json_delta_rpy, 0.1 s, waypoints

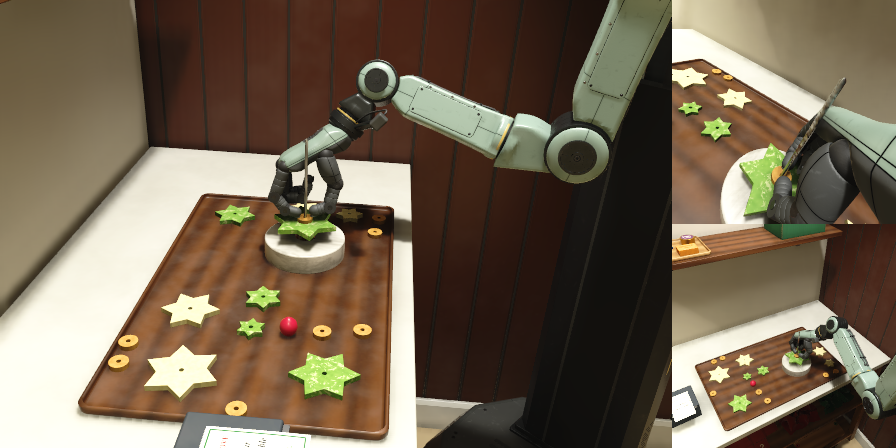R 409 -374 74, 18 20 -96, 76 -65 1, 3, tips 23 40 127, 24 71 130, 8 52 89, -13 48 79. Base. Camera 1125 385 624, -64 -61 -47, -70 71 4

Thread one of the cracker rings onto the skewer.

{"arm": {"position": {"x": 0.5, "y": 0.5, "z": -2.9}, "rotation": {"roll": 0.1, "pitch": 0.2, "yaw": 0.0}, "thumb": {"thumb_x": -0.7, "thumb_y": -1.3, "thumb_z": 1.5}, "index": {"index_x": -0.6, "index_y": 2.2, "index_z": 0.7}, "middle": {"middle_x": 0.0, "middle_y": 0.2, "middle_z": 0.6}, "ring": {"ring_x": 0.0, "ring_y": 0.0, "ring_z": 0.5}}, "base": {"forward": -0.1, "left": 0.0, "turn_left": 0.1}}
